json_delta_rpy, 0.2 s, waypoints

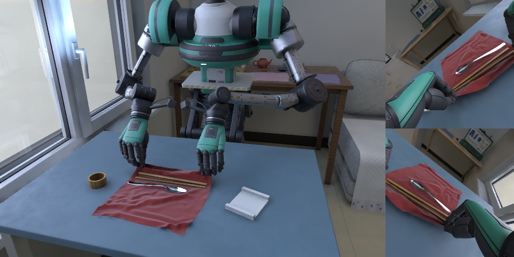R 483 -135 37, -1 3 -100, 100 0 -1, 0, tips 15 41 125, 21 51 126, 4 50 126, -13 47 122, -28 49 109. L 479 72 37, 0 -1 -100, -100 -1 0, 0, tips 14 -40 126, 21 -51 126, 4 -49 125, -13 -47 122, -28 -49 109. Base. Camera 1180 264 478, -88 -29 -39, -30 95 -3

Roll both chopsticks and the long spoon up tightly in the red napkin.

{"right": {"position": {"x": 9.2, "y": 0.5, "z": 15.7}, "thumb": {"thumb_x": 3.1, "thumb_y": 25.5, "thumb_z": -10.4}, "index": {"index_x": -1.8, "index_y": -13.8, "index_z": -5.6}, "middle": {"middle_x": 0.2, "middle_y": -5.9, "middle_z": -2.9}, "ring": {"ring_x": 0.0, "ring_y": 0.2, "ring_z": 0.0}, "little": {"little_x": 0.1, "little_y": 0.3, "little_z": 0.0}}, "left": {"position": {"x": 10.1, "y": -0.5, "z": 15.7}, "rotation": {"roll": 0.0, "pitch": 0.0, "yaw": 0.1}, "thumb": {"thumb_x": 3.4, "thumb_y": -26.3, "thumb_z": -10.8}, "index": {"index_x": -1.0, "index_y": 13.7, "index_z": -5.5}, "middle": {"middle_x": 0.5, "middle_y": 6.2, "middle_z": -3.1}, "ring": {"ring_x": 0.0, "ring_y": -0.6, "ring_z": 0.0}, "little": {"little_x": 0.2, "little_y": -0.8, "little_z": 0.0}}, "base": {"forward": 0.1, "left": -0.1, "turn_left": 0.0}}
